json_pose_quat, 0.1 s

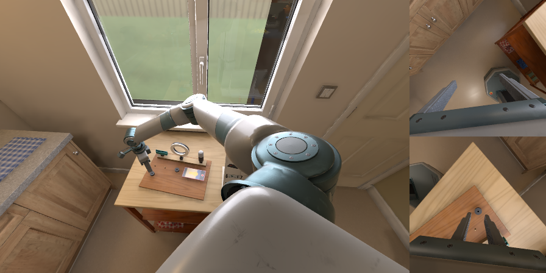R 661 -222 901, -1 0 -100, 95 -31 -1, 40. L 464 333 1055, 0 0 -100, 0 -100 0, 128. Base. Head -51 47. Camera 107 -61 1670, 43 -53 -73, -78 -63 0
{"right": {"position": [0.661, -0.222, 0.901], "rotation": [0.002, -0.809, -0.588, 0.004], "gripper": 0.040}, "left": {"position": [0.464, 0.333, 1.055], "rotation": [0.001, 1.000, 0.000, -0.001], "gripper": 0.128}, "base": [0.000, 0.000, 0.000], "head": [-0.892, 0.814]}

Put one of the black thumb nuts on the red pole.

{"right": {"position": [0.662, -0.222, 0.870], "rotation": [-0.002, -0.808, -0.589, 0.000]}, "head": [-0.890, 0.814]}
